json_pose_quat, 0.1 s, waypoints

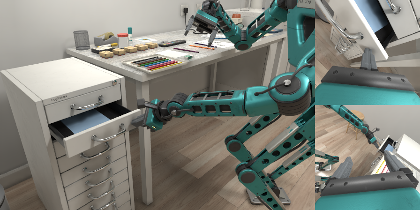R 433 -134 874, 32 80 -51, 90 -8 43, 94. L 671 112 615, 71 -44 -55, -14 -85 50, 0. Camera 559 859 1041, 4 -90 -43, -100 -4 -2
{"right": {"position": [0.433, -0.134, 0.874], "rotation": [0.162, -0.568, -0.659, -0.466], "gripper": 0.094}, "left": {"position": [0.671, 0.112, 0.615], "rotation": [0.267, 0.880, 0.037, 0.392], "gripper": 0.000}}

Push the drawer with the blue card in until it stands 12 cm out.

{"right": {"rotation": [0.163, -0.568, -0.659, -0.466]}, "left": {"position": [0.677, 0.106, 0.614], "rotation": [0.267, 0.879, 0.037, 0.392]}}
